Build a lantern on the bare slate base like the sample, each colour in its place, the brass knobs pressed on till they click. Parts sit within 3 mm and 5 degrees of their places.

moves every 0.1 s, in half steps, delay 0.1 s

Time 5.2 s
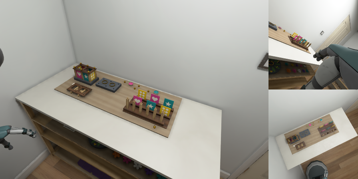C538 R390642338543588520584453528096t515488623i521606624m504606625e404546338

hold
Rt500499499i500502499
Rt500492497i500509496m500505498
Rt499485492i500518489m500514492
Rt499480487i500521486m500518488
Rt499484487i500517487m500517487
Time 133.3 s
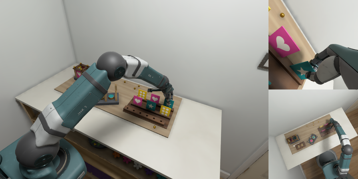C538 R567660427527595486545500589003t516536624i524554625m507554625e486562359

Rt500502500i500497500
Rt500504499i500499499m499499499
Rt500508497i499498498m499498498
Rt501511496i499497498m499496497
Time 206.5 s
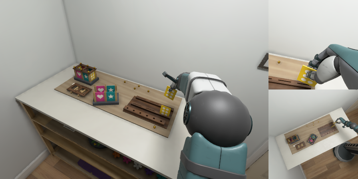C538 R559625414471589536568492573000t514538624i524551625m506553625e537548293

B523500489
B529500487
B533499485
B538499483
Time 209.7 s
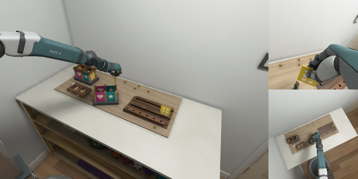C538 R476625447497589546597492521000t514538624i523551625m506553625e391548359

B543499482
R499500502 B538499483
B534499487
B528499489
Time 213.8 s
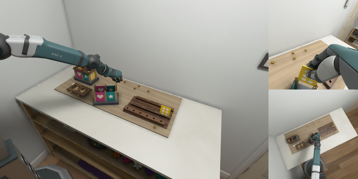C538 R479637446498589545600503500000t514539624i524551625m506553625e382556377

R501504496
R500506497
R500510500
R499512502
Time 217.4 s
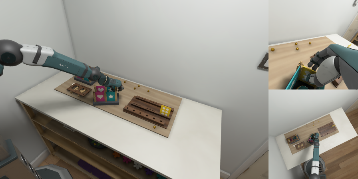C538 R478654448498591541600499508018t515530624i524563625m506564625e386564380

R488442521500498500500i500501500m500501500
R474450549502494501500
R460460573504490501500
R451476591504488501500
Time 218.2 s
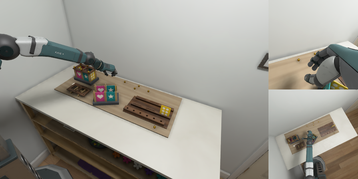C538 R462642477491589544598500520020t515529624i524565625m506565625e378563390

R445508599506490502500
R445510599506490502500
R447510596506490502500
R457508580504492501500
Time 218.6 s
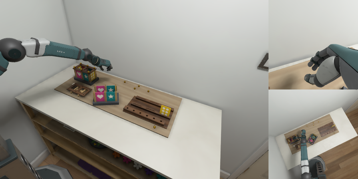C538 R452644495487588546596500526020t515529624i524565625m506565625e376569397

R466504562504494501500
R480502535
hold
hold
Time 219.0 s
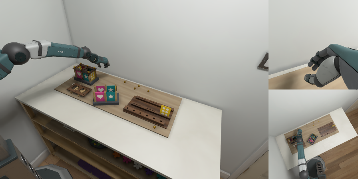C538 R446645506485587548595501530020t515529624i524565625m506565625e375576403

hold
hold
B497500501
B492500503
B487500504
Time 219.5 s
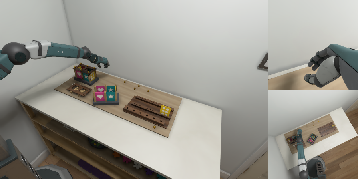C538 R446645505485586548595500530020t515529624i524565625m506565625e375576403

B483500506
B480500507
B476500508
B471500509
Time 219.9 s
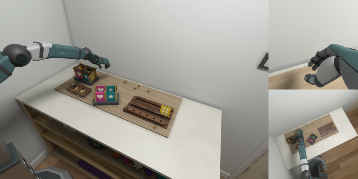C538 R448645502484586548595500532020t515529624i524565625m506565625e378576399

B467500511
B464500512
B460499513
B456499515
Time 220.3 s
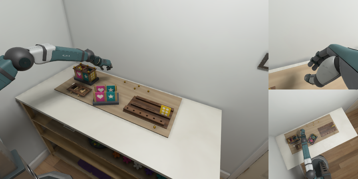C538 R453645496482586547594500534020t515529624i524565625m506565625e386576391

B453499515
B450499515
B446499517
B443499518
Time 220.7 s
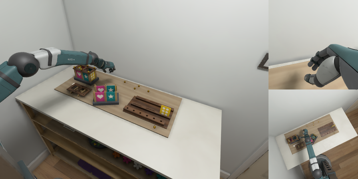C538 R460645486480586546592500540020t515529624i524565625m506565625e400576376

B440499519
R499500502 B438499521
B435499522
B433499522
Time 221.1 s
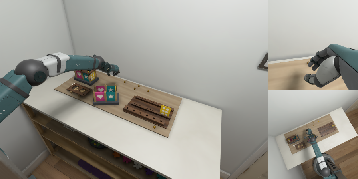C538 R469645477477586545590500544020t515529624i524565625m506565625e412576366

B430498523
B429498524
B427498524
B425498523
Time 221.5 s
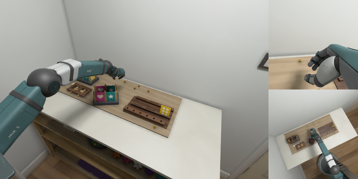C538 R481645464474586543586500551020t515529624i524565625m506565625e435576347

B424498524
B423498524
B422498525
B421498525
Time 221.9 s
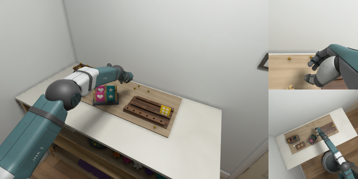C538 R493645454471586541583500556020t515529624i524565625m506565625e452576336

B421498525
B421498526
B420498526
B421498525
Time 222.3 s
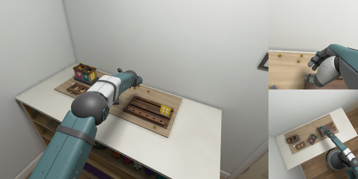C538 R509645441468586539577501563020t515529624i524565625m506565625e481576319

B421498525
B422498526
B423498525
B424498524
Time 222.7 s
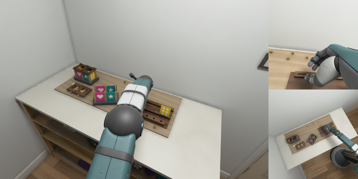C538 R522645433465586536573501568020t515529624i524565625m506565625e500576311

B426498524
B427498524
B429498523
B431498521
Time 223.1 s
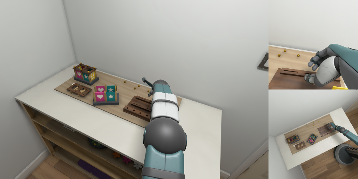C538 R537645425463586534568501573020t515529624i524565625m506565625e523576301

B433498521
B436499520
B439499519
R501500498 B441499519
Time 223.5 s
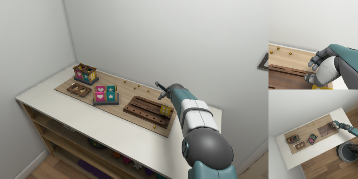C538 R553645418460586531563501578020t515529624i524565625m506565625e551576292

R498500499 B443499519
B447499517
B450499516
R499500502 B454499515
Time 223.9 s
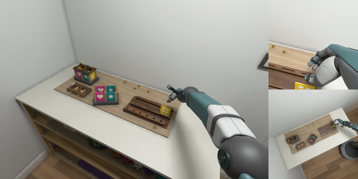C538 R563645413459586529559501581020t515529624i524565625m506565625e565575289

B457499513
B461499512
B465500510
B469500508
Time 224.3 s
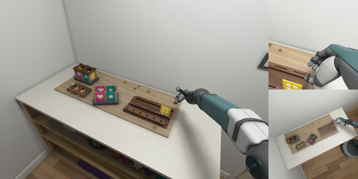C538 R572645411458586528555501583020t515529624i524565625m506565625e579576286

B472500508
B476500508
B480500507
B485500506
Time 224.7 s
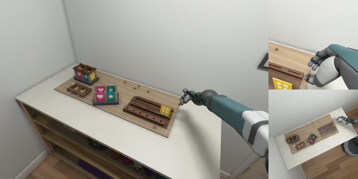C538 R579645409457586527554501584020t515529624i524565625m506565625e591576284

B489500505
B493500503
hold
hold
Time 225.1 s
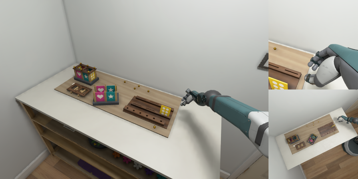C538 R581645408457586526553501585020t515529624i524565625m506565625e594576284

hold
hold
hold
R472508503500496500500 B500500500
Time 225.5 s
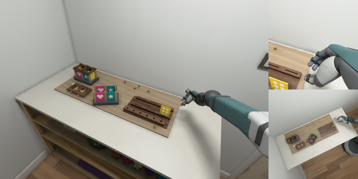C538 R581645408457586526553501585020t515529624i524565625m506565625e593576284

R442516505500492500500
R417526508500488500500
R410526510500488500500
R416526510500488500500
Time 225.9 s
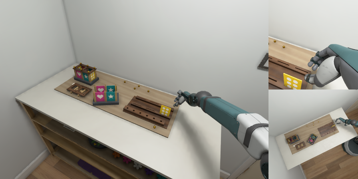C538 R566649410455587523547501588020t515529624i524565625m506565625e588582286

R435518507500492500500
R465510503502496501500
hold
hold
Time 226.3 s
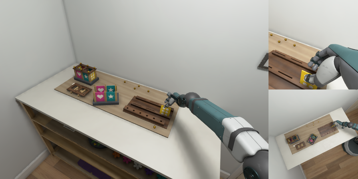C538 R557652411454586522543500590020t515529624i524565625m506565625e584587287

hold
R499518502
R499534504502502501500
R500542503
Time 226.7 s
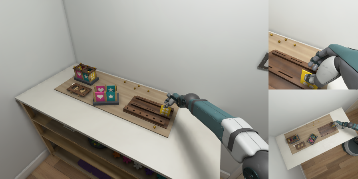C538 R557654411454586522543500590020t515529624i524565625m506565625e584588287

R502534501
R500520500500500500500
R500508500
hold
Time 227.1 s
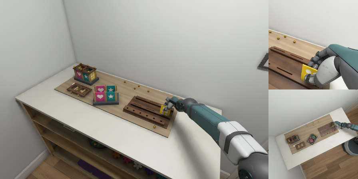C538 R557660411454586522544500590020t515529624i524565625m506565625e584592288

Rt500504500i500495500m500495500
hold
Rt500504500i500495500m500495500
Rt500504500i500495500m500495500
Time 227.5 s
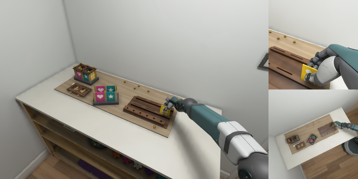C538 R557660411454586522544500590012t515533624i524560625m506560625e584592288

Ri500495500m500495500
Rt500504500i500495500m500495500
Rt500504500i500494500m500495500
Rt500504500i500495500m500495500
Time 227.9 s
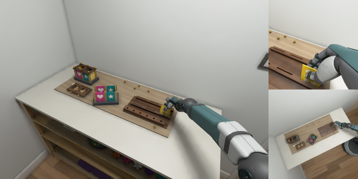C538 R557660411454586522544500590001t515537624i524554626m506554625e584592288

Rt500502500
Rt501504499i499498499m500499499
Rt501508497i498497498m500498498
Rt501511496i498496498m500497497
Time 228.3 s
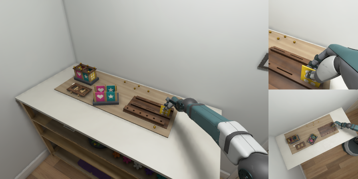C538 R557660411454586522544500590000t515538625i524552626m506552626e584592288

hold
R500496500i499494498m499495498
R500480500
R502462497
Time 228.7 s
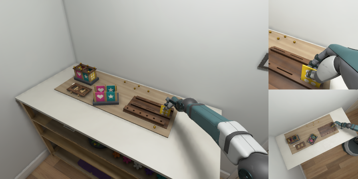C538 R557659411454586522544500590000t515539624i524552626m506552625e584591288

R518452484500502500500
R537452466502506501500
R559456448504508501500
R573460433504510501500
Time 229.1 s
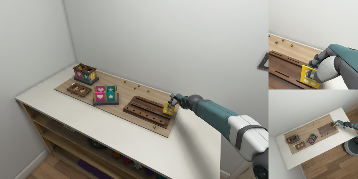C538 R562650407454585525546499589000t515539624i524552625m506552625e586581285

R581462427504512501500
R581464427504512501500
R581464427503512500500
R581464427503512500500
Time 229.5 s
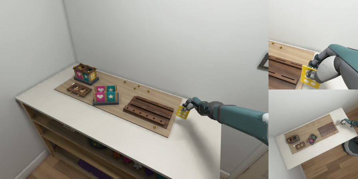C538 R579642392455584532553496584000t515539624i524552625m506552625e592560274

R581464427504514501500
R583466428504514501500
R583464428503516500500
R580466431503514500500
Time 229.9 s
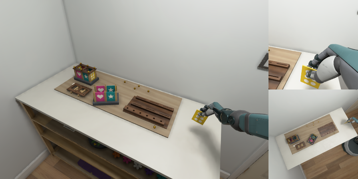C538 R596635377458582539561493579000t515539624i524552625m506552625e598546262

R568470439503514500500
R552478454502510501500
R530488475500506500500
hold
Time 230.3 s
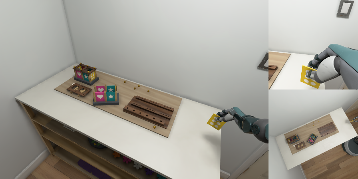C538 R608629366462581545568492573000t515539624i524552625m506552625e602538251

hold
hold
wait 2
R502500501
hold
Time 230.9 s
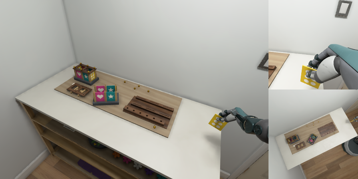C538 R609629366462581544568492573000t515539624i524552625m506552625e602537250

hold
hold
R500500500 B501500500
B504500499
B508500497
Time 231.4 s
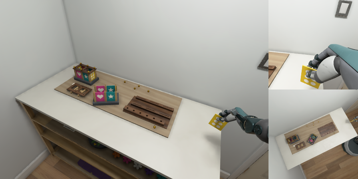C538 R609629366462581544568492573000t515539624i524552625m506552625e602537250

B512500496
B516500494
B521500493
B525500492
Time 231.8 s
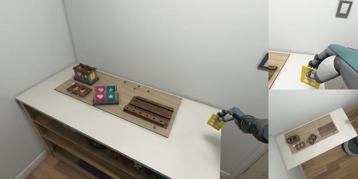C538 R606629366462581545569492572000t515539624i524552625m506552625e598537251

B529500491
B533500489
B537500488
B540499487
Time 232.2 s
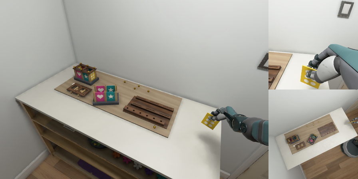C538 R599629367464581546571492570000t515539624i524552625m506552625e588537252

B544499485
B548499485
B551499485
B554499483
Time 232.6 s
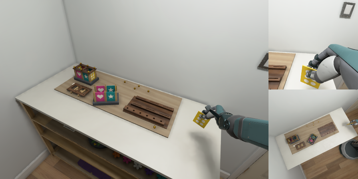C538 R588629369466581547574492567000t515539624i524552625m506552625e572537255

B557499482
B560499481
R500500500 B563499479
B565499478
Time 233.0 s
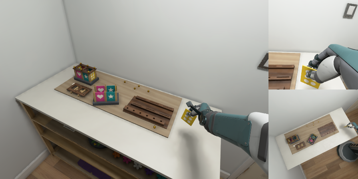C538 R571629373469581549578492562000t515539624i524552625m506552625e545537261

B568499478
B570498477
B572498476
B573498477
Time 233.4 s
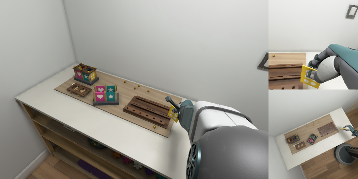C538 R554629379472581551582492557000t515539624i524552625m506552625e520537268

B575498478
B576498476
B577498475
B578498475
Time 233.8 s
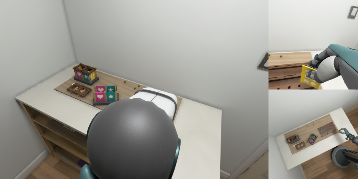C538 R538629385475581553585492552000t515539624i524552625m506552625e500537275

Rt500510497 B579498475
B579498475
B579498475
B579498475
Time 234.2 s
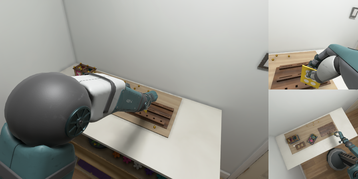C538 R517629395480581555589492545000t514539624i524552625m506552625e467537290

B579498475
B579498475
B578498475
B576498475
